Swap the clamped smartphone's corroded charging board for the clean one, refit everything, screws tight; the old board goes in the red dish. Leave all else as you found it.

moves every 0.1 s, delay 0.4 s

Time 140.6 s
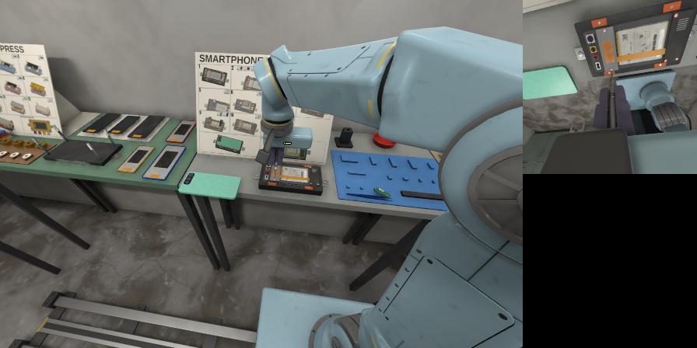C545 R509584342500600501598500481007e545519270 E508546

R501500501500548500500
R502500500501548500500
R501500500501549500500
R501500500500549500500
R501500500500549500500
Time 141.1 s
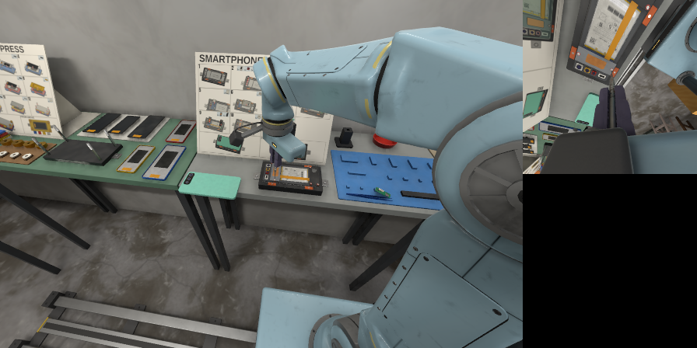C545 R510584343500600500536500407007e545519271 E508546

R502500500500548500500
R501500499501547500500
R501502499501530500500
R500503499500506500500
R500504500500490500500
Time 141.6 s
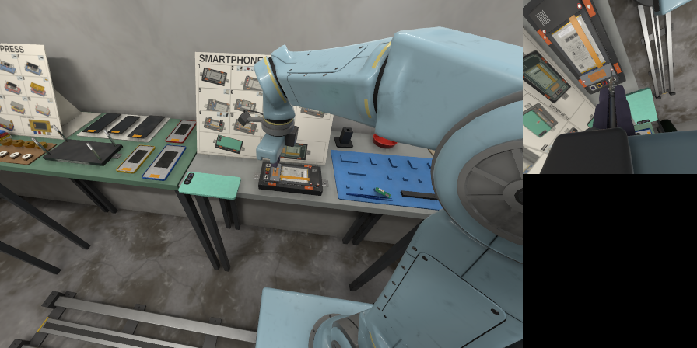C545 R510584343501600500455500411007e545519271 E508546

R499504501500483500500
R499505501499473500500
R499505501499460500500
R499505500500453500500
R498505500500450500500
